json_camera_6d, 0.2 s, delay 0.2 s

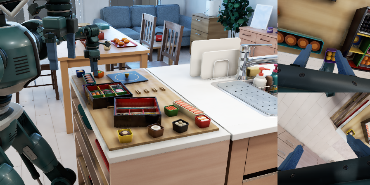R -210 -92 863, 0 93 37, 18 -36 91, 110. L -229 -108 1597, 1 93 36, 34 34 -88, 58. Base. Camera 590, 0 -93 -37
{"right": {"position": [-0.210, -0.092, 0.863], "rotation": [-0.983, -0.070, 0.169, 0.183, -0.360, 0.915], "gripper": 0.110}, "left": {"position": [-0.229, -0.108, 1.597], "rotation": [0.940, -0.134, 0.315, 0.342, 0.335, -0.878], "gripper": 0.058}, "base": [0.000, 0.000, 0.000]}

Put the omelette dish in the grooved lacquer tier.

{"right": {"position": [-0.210, -0.092, 0.862], "rotation": [-0.983, -0.070, 0.169, 0.183, -0.359, 0.915], "gripper": 0.110}, "left": {"position": [-0.285, -0.141, 1.691], "rotation": [0.940, -0.125, 0.319, 0.342, 0.343, -0.875], "gripper": 0.058}, "base": [0.000, 0.000, 0.000]}
